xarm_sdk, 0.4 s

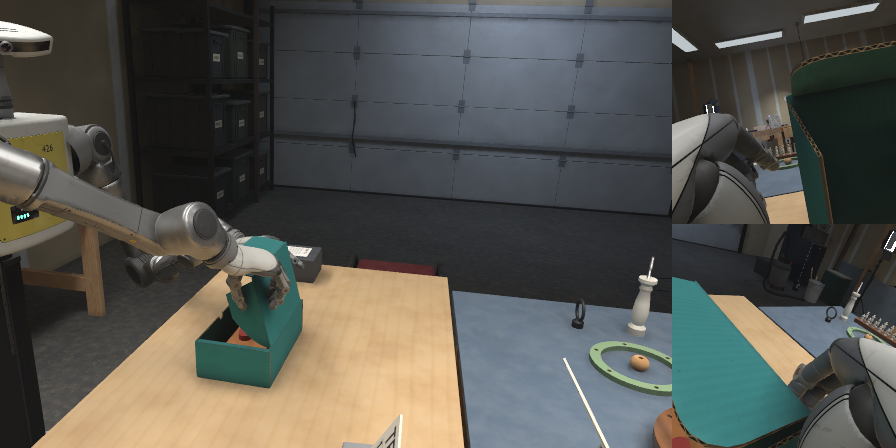R 684 -98 179, -6 30 -95, 80 58 13, 40, tips 13 20 134, 25 76 135, 6 76 136, -11 71 132. L 656 122 129, 62 -40 -68, -78 -20 -59, 62, tips 11 -1 134, 17 -112 134, 7 -47 80, -11 -43 71. Base. Camera 996 -940 601, -18 94 -29, 98 20 4
right.set_servo_cartesian([684.3, -98.4, 178.8, 172.0, -16.0, 128.4])
right.set_gripper_position(329)
right.move_thumb(13.4, 19.5, 134.4)
right.move_index(24.7, 75.8, 135.5)
right.move_middle(6.4, 76.0, 135.5)
right.move_ring(-11.5, 70.7, 131.5)
left.set_servo_cartesian([656.1, 122.1, 129.3, -139.2, -25.8, -96.0])
left.set_gripper_position(511)
left.move_thumb(10.5, -1.4, 134.1)
left.move_index(16.7, -112.4, 134.2)
left.move_middle(7.1, -47.3, 80.0)
left.move_ring(-10.9, -43.5, 71.4)
base.move(0.0, 0.0, 0.0)

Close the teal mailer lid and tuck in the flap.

right.set_servo_cartesian([651.7, -98.5, 152.1, 168.1, -16.9, 127.9])
right.set_gripper_position(304)
right.move_thumb(12.8, 22.4, 134.1)
right.move_index(24.8, 74.0, 135.3)
right.move_middle(6.4, 75.9, 135.6)
right.move_ring(-11.5, 70.9, 131.5)
left.set_servo_cartesian([659.6, 121.1, 121.5, -138.2, -25.8, -95.8])
left.set_gripper_position(571)
left.move_thumb(9.0, 5.5, 133.8)
left.move_index(16.7, -112.9, 134.0)
left.move_middle(6.2, -46.8, 80.4)
left.move_ring(-10.9, -43.2, 71.2)
